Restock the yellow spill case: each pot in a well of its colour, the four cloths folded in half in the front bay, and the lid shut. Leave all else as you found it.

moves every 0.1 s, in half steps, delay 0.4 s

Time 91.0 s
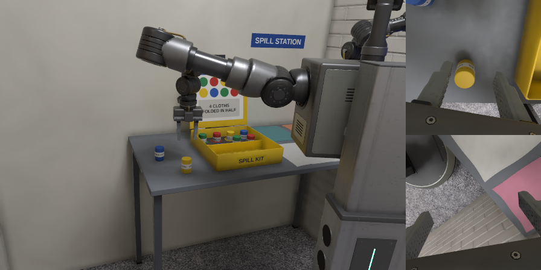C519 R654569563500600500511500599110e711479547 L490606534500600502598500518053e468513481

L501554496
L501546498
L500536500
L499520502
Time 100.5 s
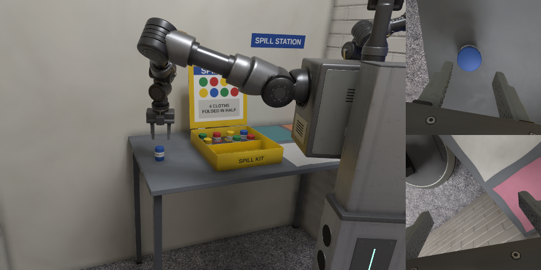C519 R654569562500600500511500599110e711479547 L461611549498598521600500509052e469510483

hold
hold
Le495516490
Le492532482
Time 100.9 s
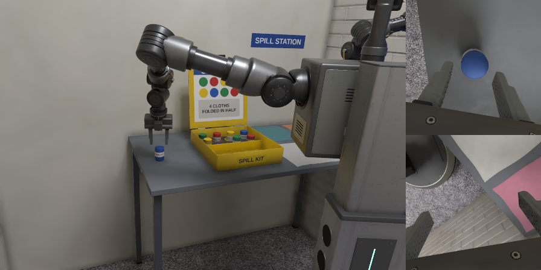C519 R654569563500600500511500599110e711479547 L460616550498598521600500510052e468514484

Le491540484
Le493534485
Le493536489
Le494534487
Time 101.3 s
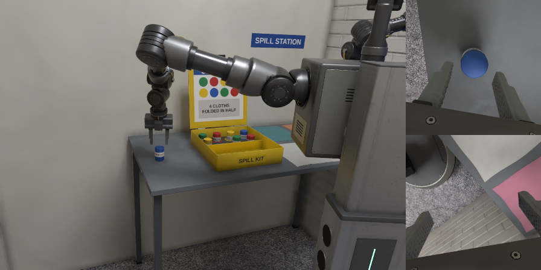C519 R654569563500600500511500599110e711479547 L460616550498598521600500510052e467515483

Le495532490
Le496528492
Le498522495
Le498522495
